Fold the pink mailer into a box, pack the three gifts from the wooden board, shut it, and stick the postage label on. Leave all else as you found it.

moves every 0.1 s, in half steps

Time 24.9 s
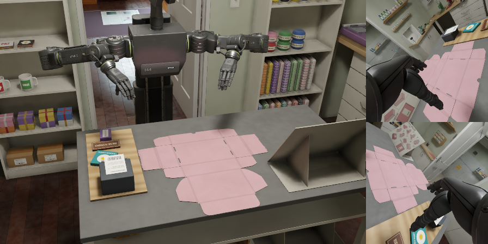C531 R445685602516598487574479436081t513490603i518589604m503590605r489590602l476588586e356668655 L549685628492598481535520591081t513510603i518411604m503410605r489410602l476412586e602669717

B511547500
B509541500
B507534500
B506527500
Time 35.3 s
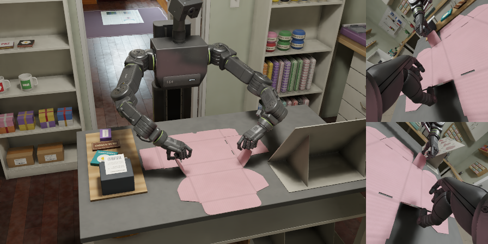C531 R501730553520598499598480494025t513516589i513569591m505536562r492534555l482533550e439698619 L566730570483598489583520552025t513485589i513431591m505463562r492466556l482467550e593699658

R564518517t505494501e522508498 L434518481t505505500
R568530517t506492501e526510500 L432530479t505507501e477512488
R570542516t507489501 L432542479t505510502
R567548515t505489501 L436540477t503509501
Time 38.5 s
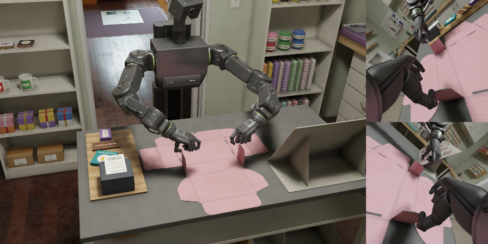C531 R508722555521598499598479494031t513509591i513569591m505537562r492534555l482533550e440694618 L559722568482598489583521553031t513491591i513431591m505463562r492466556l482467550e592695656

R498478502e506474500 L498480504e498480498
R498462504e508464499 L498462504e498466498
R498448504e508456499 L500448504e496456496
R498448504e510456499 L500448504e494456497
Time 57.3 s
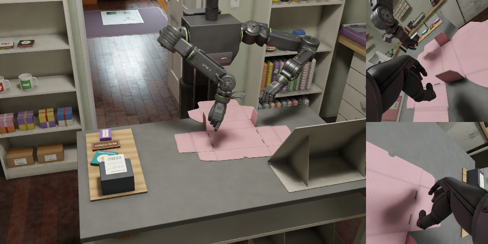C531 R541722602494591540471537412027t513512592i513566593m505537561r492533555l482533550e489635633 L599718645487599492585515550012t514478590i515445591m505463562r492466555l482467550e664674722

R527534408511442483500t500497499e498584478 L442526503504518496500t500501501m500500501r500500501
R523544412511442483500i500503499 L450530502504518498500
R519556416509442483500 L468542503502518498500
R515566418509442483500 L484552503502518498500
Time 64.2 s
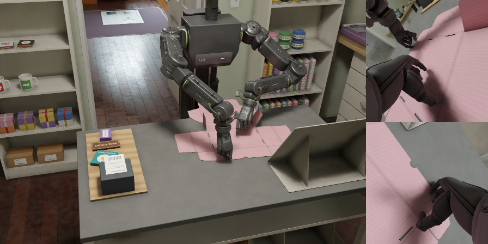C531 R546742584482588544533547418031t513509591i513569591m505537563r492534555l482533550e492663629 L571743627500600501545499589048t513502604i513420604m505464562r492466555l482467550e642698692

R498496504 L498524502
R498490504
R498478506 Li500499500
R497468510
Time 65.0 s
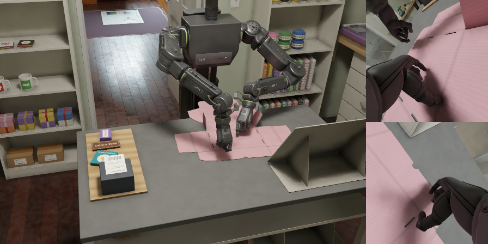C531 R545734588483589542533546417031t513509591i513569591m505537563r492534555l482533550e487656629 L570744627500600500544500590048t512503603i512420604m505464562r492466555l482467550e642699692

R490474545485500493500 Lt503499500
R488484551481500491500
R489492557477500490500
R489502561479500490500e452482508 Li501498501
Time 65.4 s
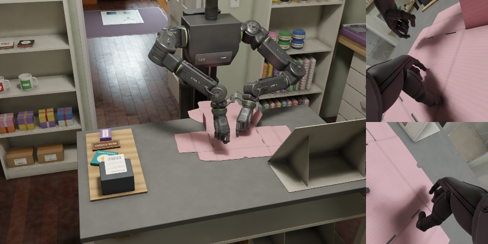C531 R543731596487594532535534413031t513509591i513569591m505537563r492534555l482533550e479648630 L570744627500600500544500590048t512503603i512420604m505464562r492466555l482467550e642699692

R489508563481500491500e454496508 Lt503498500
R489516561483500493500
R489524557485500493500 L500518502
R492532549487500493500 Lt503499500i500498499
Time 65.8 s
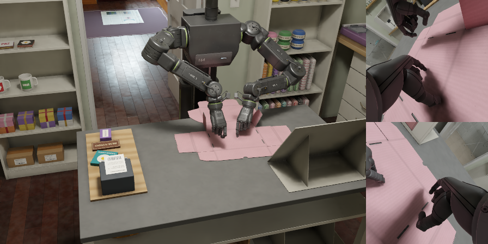C531 R542733606491598520537522410031t513509591i513569591m505537563r492534555l482533550e472648631 L570744627500600499544501590048t512502603i513420605m505464562r492466555l482467550e642699692

R493536541489500493500
R494530529492500495500 Lt504499500
R495518516
hold
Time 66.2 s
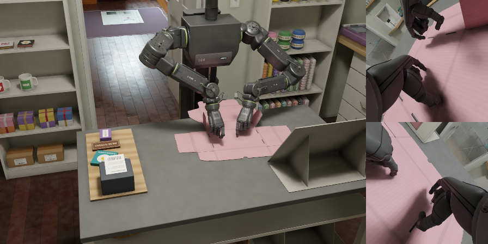C531 R541739612495599515537516409031t513509591i513569591m505537563r492534555l482533550e470652631 L570744627500600499544500590048t512502603i513420604m505464562r492466555l482467550e642699692

hold
hold
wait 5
R501490492 Lt503498501
R502472480
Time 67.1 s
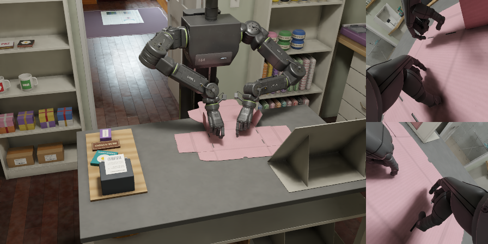C531 R541738612495599515537516409031t513509591i513569591m505537563r492534555l482533550e470652631 L570744627500600499544500590048t512502603i513420604m505464562r492466555l482467550e642699692

R505450463500500502500
R508434449502500502500e504454506
R511430441e510454505 L500506502t502498500
R513436435 L500486502t502497500
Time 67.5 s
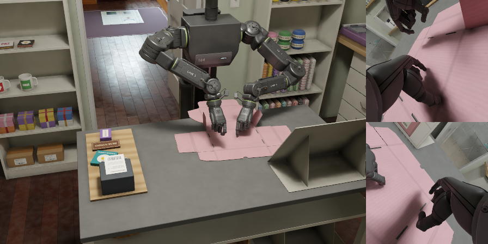C531 R542729604494599516537517409031t513509591i513569591m505537563r492534555l482533550e470646632 L570744627500600500544500590048t512502604i513420604m505464562r492466555l482467550e642699692

R510452445 L500476502
R505470467 L500476502t500500501
R499486492500500500500 Lt499502500i500501500
hold
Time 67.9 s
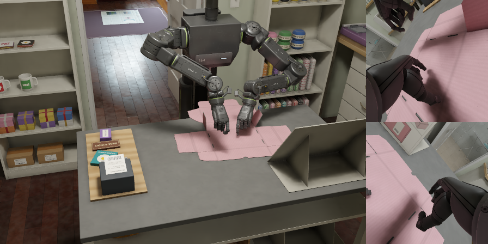C531 R543722597494598516537517409031t513509591i513569591m505537563r492534555l482533550e471643632 L571741626501600500544500590048t513501604i513418604m505464562r492466555l482467550e642698691

hold
R500500502
hold
hold
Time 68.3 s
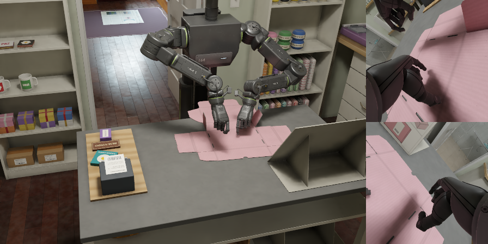C531 R543722597494598516537517409031t513509591i513569591m505537563r492534555l482533550e471643632 L571741627501600500544500590048t513502604i513419604m505464562r492466555l482467550e642698691

R500500502
R502502502
hold
R500500500
hold
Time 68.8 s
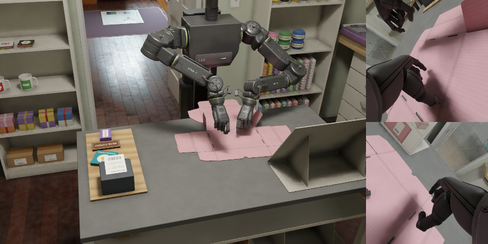C531 R544723597494598516537517409031t513509591i513569591m505537563r492534555l482533550e472643632 L571741627501600500544500590048t513502604i513419604m505464562r492466555l482467550e642698691

hold
R504498478506500503500 L500460502498516502500t500499498i500503497
R508498451512500505500 L502420504496534504500t500494494i500509490
R513504435517500509500 L515398517495546506500t500488487i500512487
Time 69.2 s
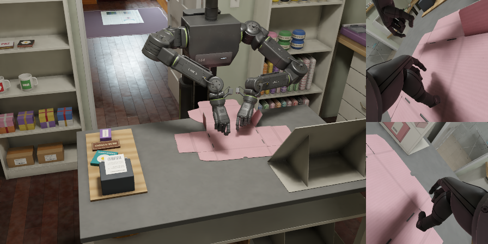C531 R544722593492598520537521409031t513509591i513569591m505537563r492534555l482533550e474644631 L571735627500600499551501586044t513500602i513424601m505464562r492466555l482467550e644695691

R513512433519500509500 L533406533497550506500t500488489i500510491
R511526441519500509500 L553432556497552506500t500490493i501510496
R508540451517500507500 L570460573497552506500t500491497i501510499
R507552461517500507500 L579486582497552506500t501494499i501505499
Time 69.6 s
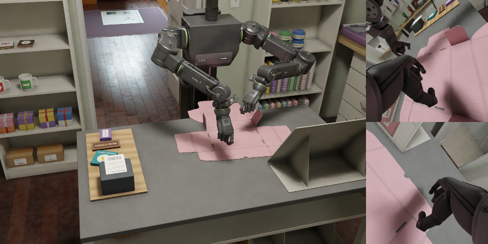C531 R546726582487594531535534413031t513509591i513569591m505537563r492534555l482533550e484652629 L578722634496600497575505566023t513486591i514438592m505464562r492466555l482467550e654684699

R505560467517498507500 L579508580497552506500i501504500
R504566472517498509500 L561546559497552506500i500502500
R502564478517500507500 L541574537497548506500
R501548488510500505500 L521566516498534504500t500498500
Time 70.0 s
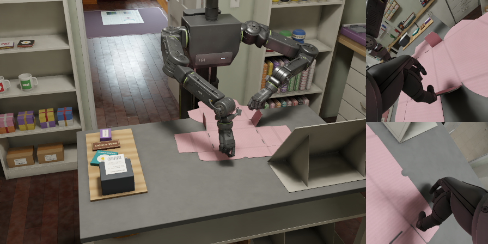C531 R547737577483589541534545417031t513509591i513569591m505537563r492534555l482533550e496664629 L590728645491600496591510541017t514482590i514442591m505464562r492466555l482467550e660682713

Lt500499500i500502500
L500510504t500494499i501507498m500500498r500500498l500500498
Lt501490497i502510496m500500497
R496498502 Lt501498500i500498500m500500501r500500501l500500501
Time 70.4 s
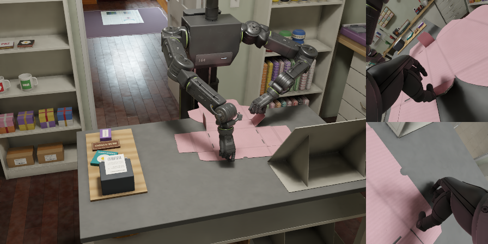C531 R547740576482588543534547418031t513509591i513569591m505537563r492534555l482533550e499667630 L591732646490599496594511533009t514477590i515448590m505464560r492466554l482467549e660683713

L498500500500500500500m500500502l500500501
L498500500t500504502
hold
hold
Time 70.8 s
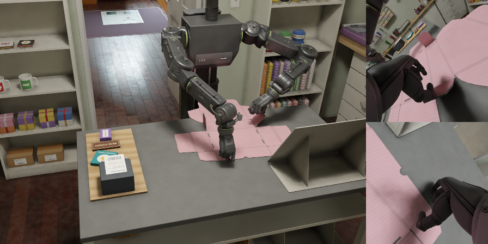C531 R547740576482588543534547418031t513509591i513569591m505537563r492534555l482533550e499667630 L591733646490599496594511533013t515478591i514442591m505464562r492466556l482467550e660684713

R496502504 L498498500500502500500t500497500i500503501
R496504504 L498498498t500495500i500504501e497498490
R496508504 Li500505500e499494492
R496508502502502500500 Li501505500
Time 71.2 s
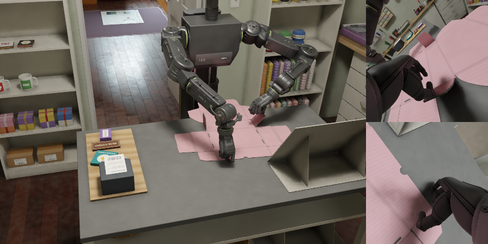C531 R547741576482588543534547418031t513509591i513569591m505537563r492534555l482533550e499668630 L591733645490599497594511533007t515474591i515446592m505464562r492466556l482467550e660683713

R496508504 Li501505500
R498508504 Lt500499500i501505500
Lt500498500i500505500
Lt500498500i500505500
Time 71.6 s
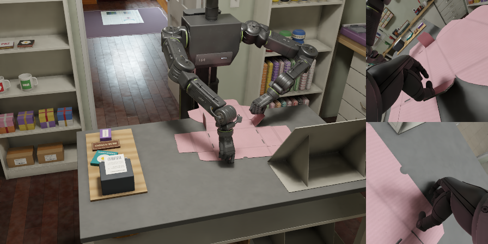C531 R547743576482588544533548418031t513509591i513569591m505537563r492534555l482533550e500669630 L591733645490599497594511533002t515472591i515452592m505464562r492466556l482467550e660683712

Lt500497500i500505500
Lt500496499i501505499
Lt500496499
Lt500496500
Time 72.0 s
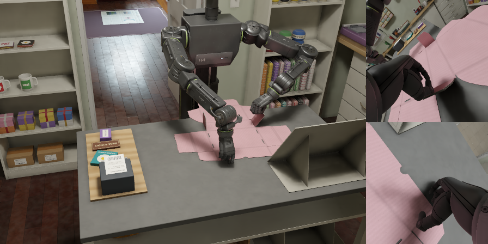C531 R547743576482588544533548418031t513509591i513569591m505537563r492534555l482533550e500669630 L591733645490599497594511533000t515468590i516457592m505464562r492466556l482467550e660683712

R496498502 Lt500496500
Lt500496500
Lt500500499
Lt500498498i500503498m500500499r500500498l500500499
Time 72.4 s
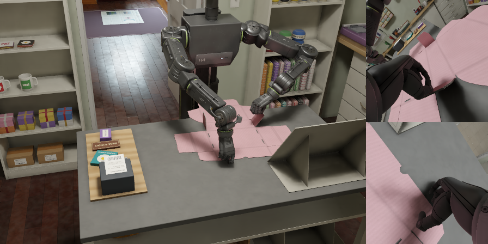C531 R547743576482588544533547418031t513509591i513569591m505537563r492534555l482533550e500669630 L591733645490599497594511533000t514467591i516457592m505464562r492466556l482467550e660683712

Lm500500498l500500498
Lm500500497r500500497
Lm500500497l501500498
R496498504 Lr500500498
R494496504 L496498502m500500498r500499498l500499498
hold
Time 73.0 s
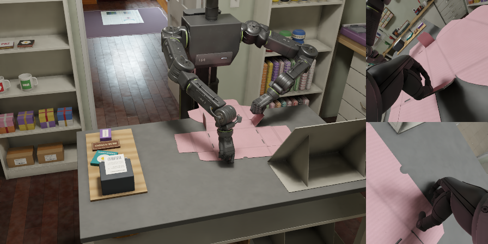C531 R547742576482588544533547418031t513509591i513569591m505537563r492534555l482533550e499669630 L591733645490599497594511533000t514467590i516458591m506464558r492466552l482467547e660683712

hold
hold
hold
L498478502
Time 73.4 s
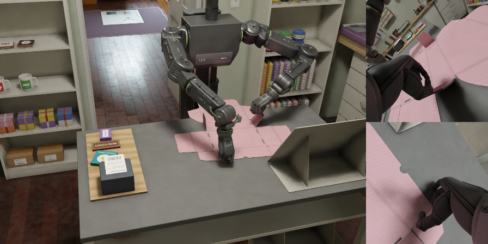C531 R547742576482588544533547418031t513509591i513569591m505537563r492534555l482533550e499669630 L591732645490599497594511533000t514467590i516458591m506464558r492466551l482466546e660683712

L498456502
L498440502
L498440500
L498458502
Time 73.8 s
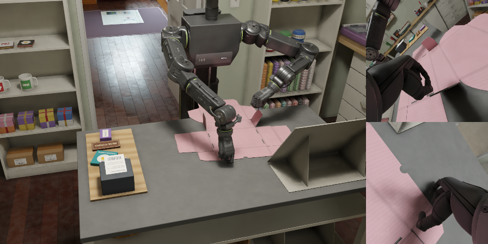C531 R547742577482588544533547418031t513509591i513569591m505537563r492534555l482533550e499669630 L591723645490599497594511533000t514467590i516458591m506464558r492466551l482466546e661680712

hold
L498492502
hold
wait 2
Lt501501502i500499502
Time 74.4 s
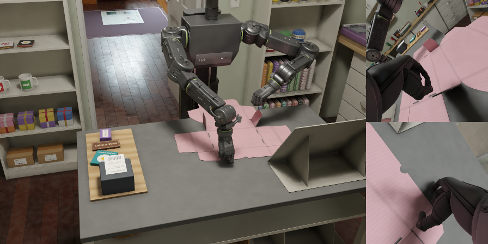C531 R547742576482588544533548418031t513509591i513569591m505537563r492534555l482533550e499669630 L591721645490599497594511533000t514467590i516458591m506464558r492466551l482466546e661679712

Lt499513511i497482513m500500501r500500501
Lt498529515i495464515m500500502r500500502l500500501
Lt497539510i496458508m500501503r500501504l501501502
Lt500531503i500473500m500500504l500501503
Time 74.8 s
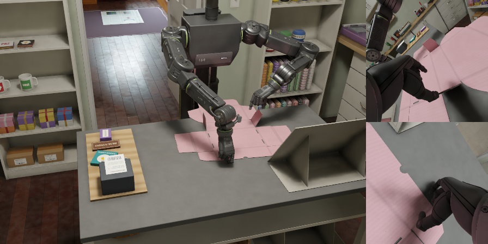C531 R547742576482588544533547418031t513509591i513569591m505537563r492534555l482533550e499669630 L591721645490599497594511533045t512499605i511419606m506464560r492466554l482467547e661679712

Lt500517499i501487497
Lt500507499
Ll500500501
L498500500t500494501i500503501
L502506502t500488501i500509501
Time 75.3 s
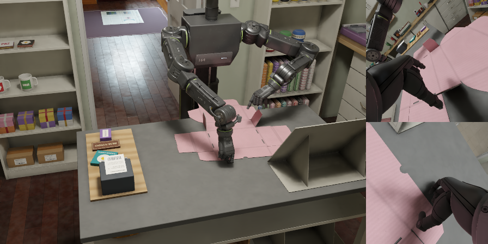C531 R547742576482588544533547418031t513509591i513569591m505537563r492534555l482533550e499669630 L591721645490599497594511533058t513509604i512412604m506464562r492467555l482467549e661679712

L504514502t500485501i500511502
L506520503t500488500i500511500
L506522503t500489500i500511500
L506522503500500498500t500488500i500510500
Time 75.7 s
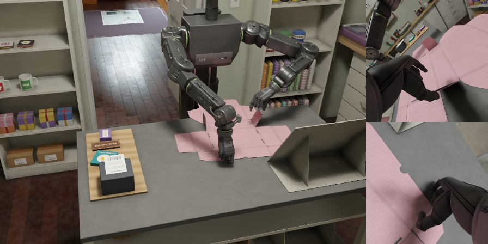C531 R547742576482588544533547418031t513509591i513569591m505537563r492534555l482533550e499669630 L592725645490599497594511533035t513492605i512426605m506464562r492467555l482467550e661680713

L506522503t500490500i500511500
L506522503t500497500i500510500
L508522503t500499500i500505500
L508522503t500501500
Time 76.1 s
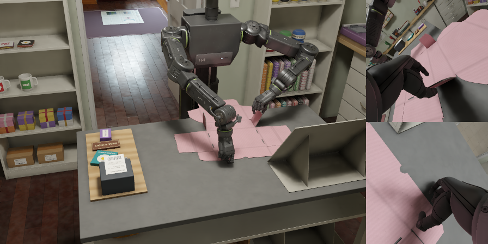C531 R547742576482588544533547418031t513509591i513569591m505537563r492534555l482533550e499669630 L594729646490599497594510533021t513485605i512438606m506464562r492467555l482467550e661681714

L506522503t500493499i501508499m500500499
Lt500498500i500502500m499500500
L500506502t501494499i501506499
Lt500501500i500497500m500500501
